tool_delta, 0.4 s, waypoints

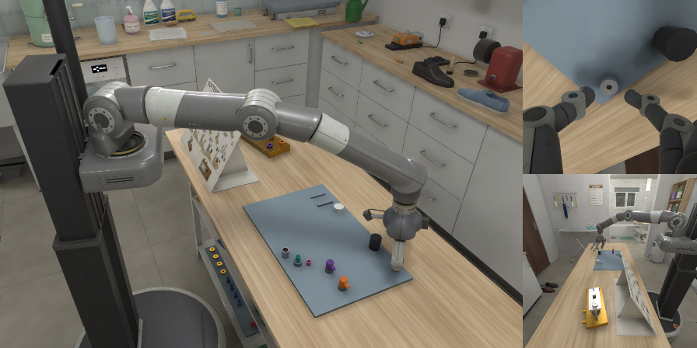R 384 878 863, 8 100 -3, 35 0 94, 39, tips 0 -32 176, 30 125 157, 0 30 178, -30 125 157. Base. Camera 936, 0 57 82, 100 0 0

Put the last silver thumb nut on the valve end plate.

R501500527500500499499t500500500i500500500m500501500r500500500 B500500500
